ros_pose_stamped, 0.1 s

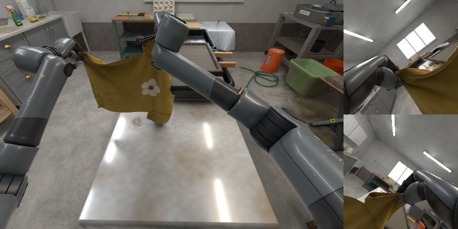R 787 46 1247, 70 11 -70, 70 9 71, 0, tips 16 41 124, 24 53 125, 6 51 126, -13 48 121. L 784 382 1159, 67 -1 -74, -74 0 -67, 0, tips 16 -46 122, 24 -56 126, 6 -45 124, -13 -47 121. Base. Head 0 42. Camera 134 0 1423, 74 0 -67, 0 -100 0
right_pose: {position: {x: 0.7866, y: 0.0458, z: 1.2473}, orientation: {x: 0.607, y: 0.694, z: 0.297, w: 0.248}}
right_gripper: {position: 0.0000}
right_thumb: {thumb_x: 0.0160, thumb_y: 0.0414, thumb_z: 0.1242}
right_index: {index_x: 0.0240, index_y: 0.0529, index_z: 0.1253}
right_middle: {middle_x: 0.0056, middle_y: 0.0513, middle_z: 0.1262}
right_ring: {ring_x: -0.0127, ring_y: 0.0481, ring_z: 0.1205}
left_pose: {position: {x: 0.7840, y: 0.3821, z: 1.1592}, orientation: {x: -0.657, y: 0.663, z: -0.257, w: 0.250}}
left_gripper: {position: 0.0000}
left_thumb: {thumb_x: 0.0164, thumb_y: -0.0463, thumb_z: 0.1225}
left_index: {index_x: 0.0242, index_y: -0.0558, index_z: 0.1263}
left_middle: {middle_x: 0.0056, middle_y: -0.0446, middle_z: 0.1237}
left_ring: {ring_x: -0.0126, ring_y: -0.0474, ring_z: 0.1213}
base: {forward: 0.0000, left: 0.0000, turn_left: 0.000}
head: {pan: 0.001, tilt: 0.734}

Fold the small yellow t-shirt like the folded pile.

right_pose: {position: {x: 0.7648, y: 0.0429, z: 1.2300}, orientation: {x: 0.607, y: 0.695, z: 0.295, w: 0.247}}
right_thumb: {thumb_x: 0.0226, thumb_y: 0.0813, thumb_z: 0.1019}
right_index: {index_x: 0.0220, index_y: 0.0296, index_z: 0.1136}
right_middle: {middle_x: 0.0056, middle_y: 0.0358, middle_z: 0.1180}
right_ring: {ring_x: -0.0122, ring_y: 0.0479, ring_z: 0.1204}
left_pose: {position: {x: 0.7622, y: 0.3812, z: 1.1469}, orientation: {x: -0.656, y: 0.664, z: -0.257, w: 0.249}}
left_thumb: {thumb_x: 0.0231, thumb_y: -0.0804, thumb_z: 0.1023}
left_index: {index_x: 0.0221, index_y: -0.0278, index_z: 0.1136}
left_middle: {middle_x: 0.0056, middle_y: -0.0363, middle_z: 0.1183}
left_ring: {ring_x: -0.0121, ring_y: -0.0474, ring_z: 0.1213}
